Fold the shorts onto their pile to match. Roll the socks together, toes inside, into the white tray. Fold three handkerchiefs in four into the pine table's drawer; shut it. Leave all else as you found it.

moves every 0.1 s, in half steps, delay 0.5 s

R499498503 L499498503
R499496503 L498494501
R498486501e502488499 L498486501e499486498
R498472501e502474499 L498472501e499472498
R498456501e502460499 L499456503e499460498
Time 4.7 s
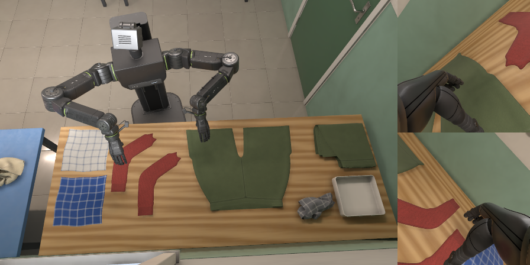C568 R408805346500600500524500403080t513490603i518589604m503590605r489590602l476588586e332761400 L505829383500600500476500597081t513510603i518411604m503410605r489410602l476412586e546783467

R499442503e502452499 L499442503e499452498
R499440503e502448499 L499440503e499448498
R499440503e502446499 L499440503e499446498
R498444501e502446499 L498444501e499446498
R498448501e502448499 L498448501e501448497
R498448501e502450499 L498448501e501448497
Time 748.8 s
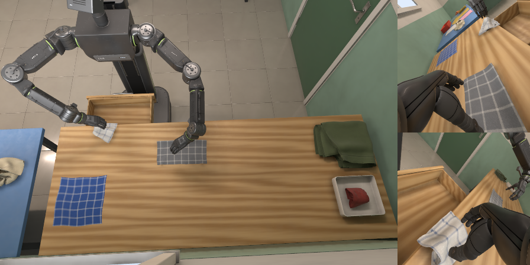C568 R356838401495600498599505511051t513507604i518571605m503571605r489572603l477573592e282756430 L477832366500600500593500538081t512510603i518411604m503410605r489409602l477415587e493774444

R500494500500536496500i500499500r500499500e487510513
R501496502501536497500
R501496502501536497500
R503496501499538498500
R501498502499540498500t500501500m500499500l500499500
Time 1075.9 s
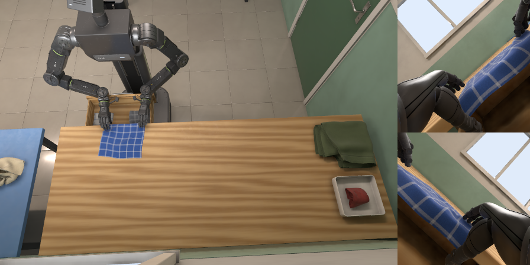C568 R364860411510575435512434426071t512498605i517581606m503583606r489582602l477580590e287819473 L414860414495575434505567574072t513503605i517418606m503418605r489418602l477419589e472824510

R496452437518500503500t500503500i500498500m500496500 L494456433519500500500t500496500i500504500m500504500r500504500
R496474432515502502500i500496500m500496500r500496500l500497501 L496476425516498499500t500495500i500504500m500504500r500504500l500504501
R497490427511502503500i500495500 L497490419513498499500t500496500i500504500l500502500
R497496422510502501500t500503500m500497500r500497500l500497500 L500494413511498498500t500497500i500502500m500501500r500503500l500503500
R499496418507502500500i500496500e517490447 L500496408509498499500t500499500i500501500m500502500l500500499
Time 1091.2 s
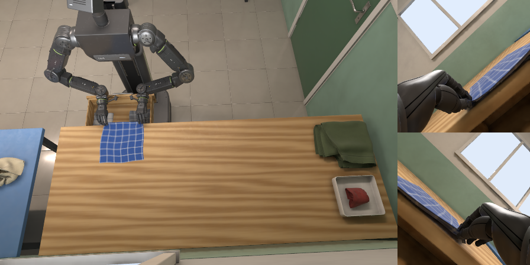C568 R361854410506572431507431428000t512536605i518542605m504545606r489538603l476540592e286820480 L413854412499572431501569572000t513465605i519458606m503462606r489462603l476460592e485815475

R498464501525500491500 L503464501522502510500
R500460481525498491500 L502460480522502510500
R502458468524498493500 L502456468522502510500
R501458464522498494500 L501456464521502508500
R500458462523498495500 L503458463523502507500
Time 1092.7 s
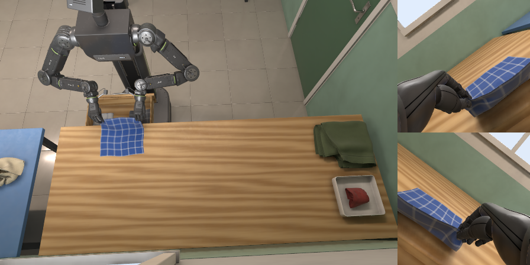C568 R361836406516595472505471404000t511536605i518542606m504545607r489538603l476540592e283814468 L413835408486594470497530595000t513465605i519458606m503461606r489462603l476460592e490807470

R499488463532496502500e502438431 L501486464533506501500e494450440
R499488468532496502500e505446440 L501488467531506500500e494450445
R500490474525496503500e508458453 L502488473525504499500e493456455
R501490478520496502500e510468463 L502492480521504499500e492466465
R502494487513498502500e507480477 L502494487
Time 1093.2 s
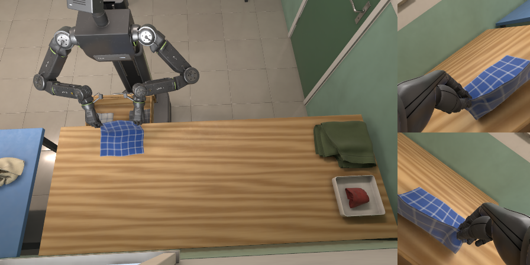C568 R362831397517598496509494401000t511537605i518543606m504546607r489538603l476540592e283804450 L414830399483598494500506600000t513465605i519458606m503461606r489462603l476460592e489799456

hold
R500498500
hold
hold
hold
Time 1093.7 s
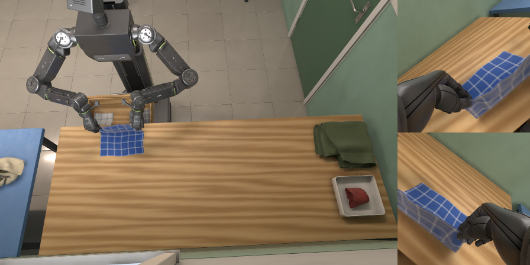C568 R362829392515598515512513402000t511537605i518543606m503546607r489538603l476540592e285796441 L414829394483598513504487599000t513465605i519458606m503461606r489462603l476460592e489792448

hold
hold
hold
R500500493504498500500 L500500493507500500500
R501502483512496500500e509486480 L501504483512502500500e490484480
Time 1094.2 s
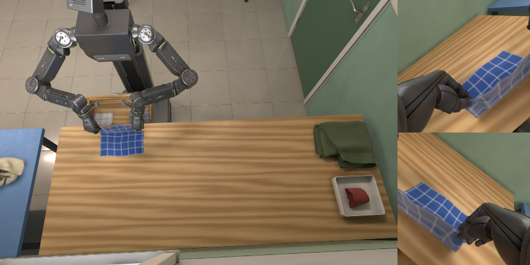C568 R362829391515597518512516402000t511537605i518543606m503546607r489538603l476540592e285795440 L414828393483597515504485599000t513465605i519458606m503461606r489462603l476460592e488791447

R503504470517496501500e516474469 L500506474519502500500e486472469
R501506464522496501500e518464461 L501508467521504499500e484466463
R501506460523496502500e523462458 L502508461523504500500e478464460
R501508460524496501500e528462457 L502510461525504499500e474464457
R504508460524496501500e533462458 L502510461526504500500e469464458
R502510461524496501500e536464459 L500512462523504500500e466468460
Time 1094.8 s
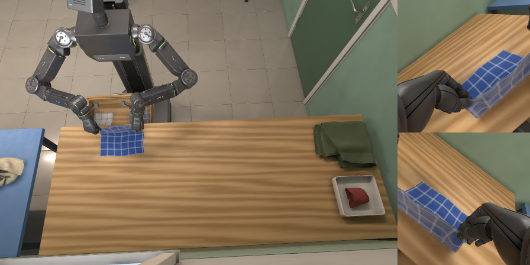C568 R362829390515597520513518403000t511537605i518543606m503546607r489538603l476540592e286794439 L414829392483597518505482598000t513465605i519458606m503461606r489462603l476460592e488790446

R502514461523496502500e538468462 L500516462522504501500e464470461
R500520462521496504500e541472463 L501520464521504499500e458474462
R501524464521496504500e546476464 L501524464521504499500e454478463
R501526464520496502500e552478466 L501526464521504499500e449482463
R502528466520498502500e556482468 L501528464521504499500e443486465
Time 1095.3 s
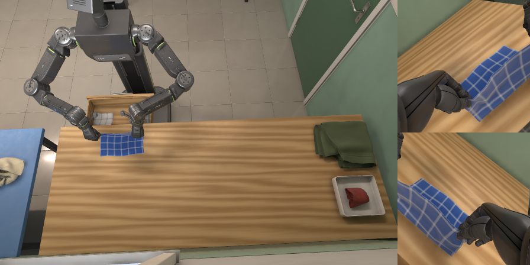C568 R363831382512592537515535408000t511537605i518543606m503546607r489538603l476540592e290787430 L414831384484592536507465593000t513465605i519458606m503461606r489462603l476460592e483783438

R501530467517498501500e558484472 L501530467518502498500e441488466
R500532469514498501500e557488474 L502530468513502499500e442492470
R501532471510498501500e556490477 L501532471511502498500e443502476
R501532476508498502500e558496480 L501532476509502499500e444512481
R501532478508498502500e559504485 L501534478507502500500
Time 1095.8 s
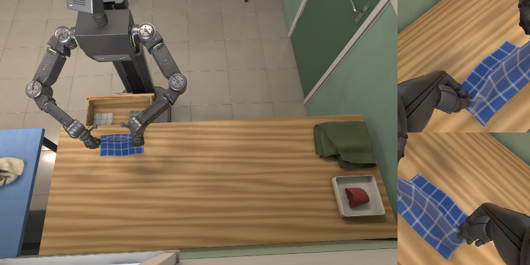C568 R363836374509584553517551416000t511537605i518543606m503546607r489538603l476540592e299781423 L415836377486585551510450586000t513464605i519458606m503461606r489462603l476460592e475777430

R499534484e553512491 L499534484504500500500
R500534488 L500534488
R500530493 L500530493
R501526497 L501526497500500500500
R500516500 L500516500
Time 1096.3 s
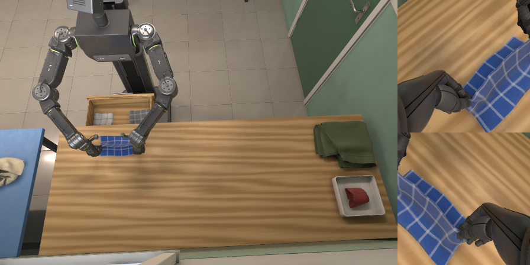C568 R363843368508578562518560422000t511537605i518543606m503546607r489538603l476540592e311778418 L415842370487578561512440579000t513464605i519458606m503461606r489462603l476460592e463776424

hold
hold
hold
hold
hold
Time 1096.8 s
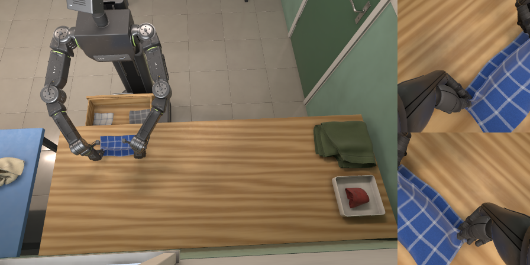C568 R363850364507576565519563424000t511537605i518543606m503546607r489538603l476540592e319781417 L415850367487576563512438578000t513464605i519458606m503461606r489462603l476460592e455781423

hold
hold
R500496504
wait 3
R499504503 L500502504
R499510503 L501508506497500499500
R499514503497500499500 L501512506
R501514502493502500500 L501514506494500499500t501484493
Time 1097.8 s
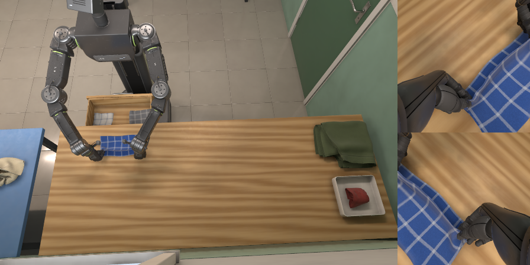C568 R363851364507576564518562424000t511537605i518543606m503546607r489538603l476540592e319781417 L415851367487577563512438578000t513464605i519458606m503461606r489462603l476460592e455781423

R500508500484504501500t503514495i499494497m500494497r500502500l500503500 L500508504486498499500t501488495i498507497m501502498r500498500l500498500
R499504498476504499500t502506498i499496499m500495498r500503500l499504500 L501504502475496501500t500494498i498503499m501499499r500497500l500497500
R501500497467506497500t502494500i500506501m500502499r500509500l500508500 L499500498468494501500t500504500i499493501m500491500r500491500l500491500
R501498494466506495500t502499499i500502500m500497498r500503500l500503500 L500498496466494502500t500500499i499498500m500496500r500496500l500496500
R501498494469506496500t503495499i500507500m501502499r500507500l501505500 L499496494468494501500t500506500i500492500m500490500r500493500l500494500
R501498494472504496500t502500498i500504499m500499499r500501500l501501500 L499496494471494502500t501502500i500495499m500496499r500499500l501499500
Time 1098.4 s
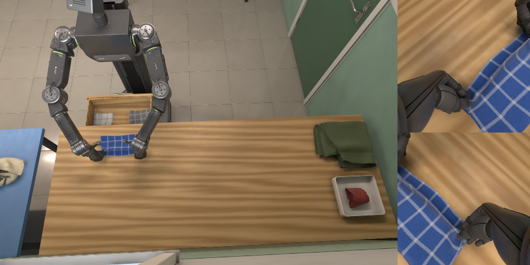C568 R363853364507577563518561423000t511537605i518543606m503546607r489538603l476540592e319782417 L415852367487577562512439578000t513464605i519458606m503461606r489462603l476460592e456782423

R500498496475504497500t502494498i500509497m500506500r500506500l501505499 L500498493475494501500t501508500i500490497m500493500r500494500l500495500e524492509
R500496496477504498500t500498500i500503499m500502500r500502500l500503500e482494502 L500498496478496502500t500502500i500498499m500499500r500498500l500497500
R500496496480504498500t500493501i500507501m500508501r500507500l500508500 L500496496480498503500t500507500i500495500m500495500r500492500l500494500
R500496496483504499500t499495501m500506500r500506500 L500496496482498502500t500503500i500498501r500495500l500495500
R500498496485502498500t500490501i500509501m500511500r500511500l500510500 L501498494484498501500t500509500i500492501m500491500r500491500l500493500
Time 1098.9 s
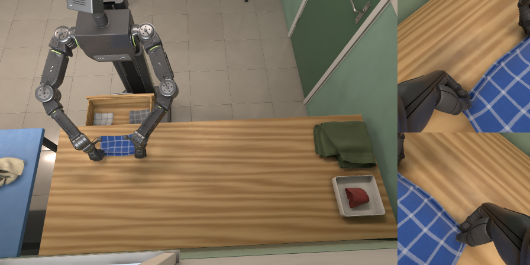C568 R364854362511588546516544412000t512533605i518544606m503545605r489545602l476546592e309782419 L415853365485589544509457590000t512467604i517455606m503455606r489455602l476453592e465781426

R501498497485502498500t500498500i500501500m500502500r500502500l500502500 L501498497484496501500t500502500i500498500m500498500r500498500l500497500
R501498497483502499500t500494500i500505500m500505500r500505500l500506500 L499498498484496501500t500506500i500494500m500494500r500494500l500493500
R500496500483504499500t500499500i500501500m500501500r500501500l500501500 L500496500481496500500t500502500i500499500m500498500r500498500l500497500
R500492504480502498500t500493500i500507500m500507500r500507500l500507500 L499492503479500501500t500507500i500493500m500493500r500492500l500492500
R502488508477500498500t500498500i500501500m500501500r500501500l500501500 L499488506478502502500t500502500i500498500m500498500r500498500l500498500
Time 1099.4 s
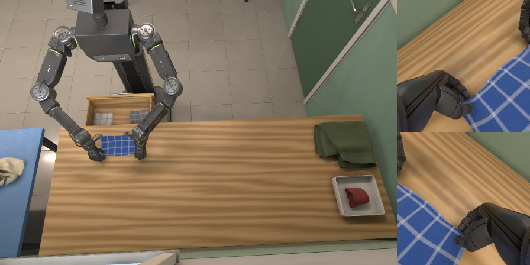C568 R364854360513594530514528405013t513527604i518553605m503552605r489552602l477554592e304781421 L415853363484594529506472596014t513474604i518447605m503448605r489447602l477447592e470780428

R503480512474496495500t500494500i500506500m500506500r500506500l500506500 L497478507475504501500t500507500i500493500m500494500r500494500l500493500
R504472514472494496500t500499500i500501500m500501500r500501500l500501500 L495470510471506502500t500502500i500498500m500499500r500499500l500498500
R505470516472492496500t500493500i500507500m500507500r500507500l500507500 L495466510472506501500t500506500i500494500m500494500r500494500l500494499
R505472516476494496500 L495470510476506503500
R503480512485496498500 L497478507485504502500t500504500
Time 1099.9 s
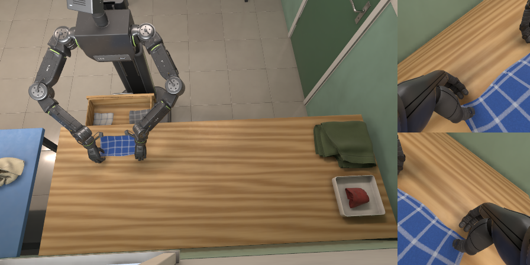C568 R364853359515597518512516402026t513520605i518559606m503559605r489559602l477561592e301781422 L415853362483597516504485599027t512480604i518441605m503441605r489440602l477439592e473780430

hold
hold
hold
hold
R500500507494500499500 L498502508496500500500
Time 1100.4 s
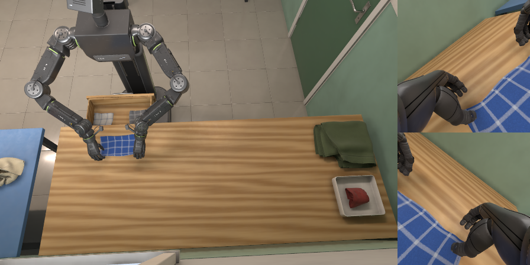C568 R365848361517599500516497401040t513513605i518566606m503566605r489566603l477568592e294782426 L414848363483598498508504600040t512487605i518434605m503434605r489433603l476432592e479781434

R501502513489500497500 L498504515489498502500
R504504521483500496500 L496506521484498501500
R504504526481502495500e487522517 L497506525480498503500e513524520
R503506528478502495500 L497506525476500503500e513528525
R503508528475502494500 L498508527474500504500e513534529
